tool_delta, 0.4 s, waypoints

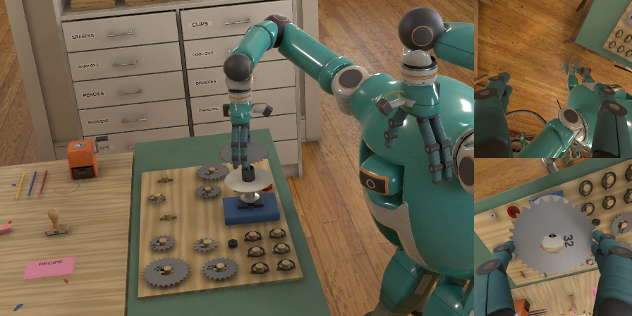R -48 885 1699, -1 100 -2, -14 -2 -99, 121, tips 0 -69 146, 12 69 147, -12 68 148. L 270 622 1127, 0 100 0, -42 0 91, 126, tips 0 75 145, 12 -74 147, -12 -74 147. Base. Camera 1092, -3 47 88, 100 7 0

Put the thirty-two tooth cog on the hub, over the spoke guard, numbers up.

R508499540500501494485t500515503i500489502m500489503 L501500500 B500500500
